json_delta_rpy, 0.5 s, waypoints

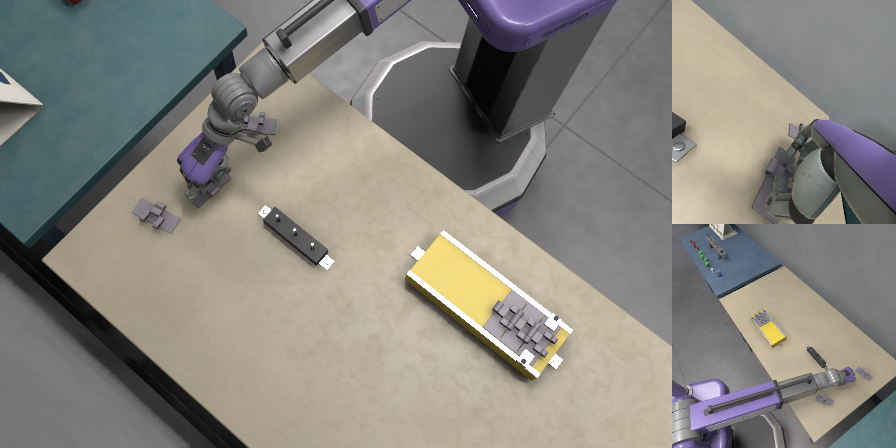R 752 136 21, 2 1 -100, 95 31 2, 10, tips 18 27 103, 18 68 105, 6 37 87, -8 31 78, -19 32 71. Base. Camera 801 751 1426, -16 -29 -95, -88 47 1

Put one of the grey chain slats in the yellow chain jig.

{"arm": {"position": {"x": 0.7, "y": -0.3, "z": -22.2}, "rotation": {"roll": 0.0, "pitch": -0.1, "yaw": 0.0}, "thumb": {"thumb_x": 0.3, "thumb_y": -0.3, "thumb_z": 0.3}, "index": {"index_x": -0.6, "index_y": 0.2, "index_z": 0.2}, "middle": {"middle_x": 0.0, "middle_y": -0.3, "middle_z": 0.3}, "ring": {"ring_x": -0.5, "ring_y": 0.0, "ring_z": -0.2}, "little": {"little_x": 0.4, "little_y": 0.3, "little_z": 0.5}}, "base": {"forward": 0.1, "left": -0.2, "turn_left": 0.0}}
